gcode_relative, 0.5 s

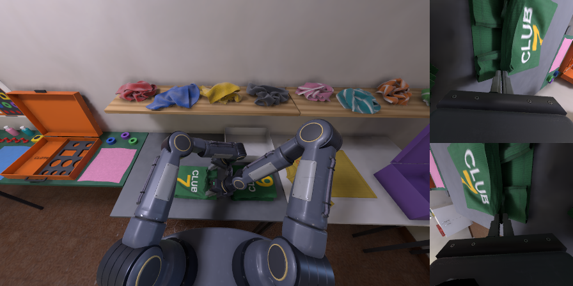R 350 31 48, 3 64 -76, -3 -76 -64, 7. L 504 23 48, 6 62 -79, 4 79 62, 3. Base. Head 0 48. Camera 53 -1 771, 67 0 -74, 0 -100 0

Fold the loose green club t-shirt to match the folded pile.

T1 G91 G1 X0.2 Y0.1 Z-2.4 A-1.5 B0.0 C0.0 S7.7
T2 G91 G1 X1.0 Y-0.3 Z-2.5 A-1.5 B0.6 C0.5 S5.1
